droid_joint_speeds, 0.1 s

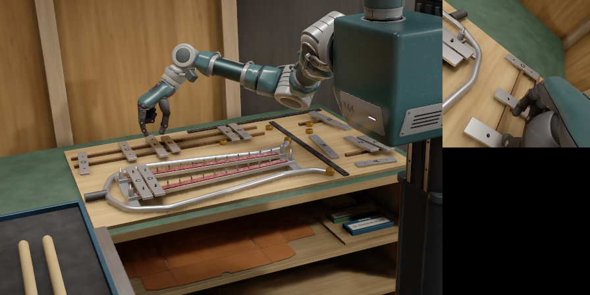R joints -25 53 57 77 77 -73 -42, 321 -665 81, 6 1 -100, 100 -4 6, 15, tips 15 25 125, 15 69 126, 6 43 74, -10 41 65, -21 39 60. Torso joints 708. Base. Camera 783 994 692, -34 -86 -37, -92 39 -5

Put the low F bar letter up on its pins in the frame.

[0.18, 0.07, -0.13, -0.55, 0.09, 0.09, -0.45, 0.84, 0.000, 0.000, 0.000, 0.000, 0.000, 0.000, 0.000, 0.000, 0.000, 0.000, 0.000, 0.000, 0.000, 0.000, 0.000, 0.000, 0.000, 0.000, 0.00]
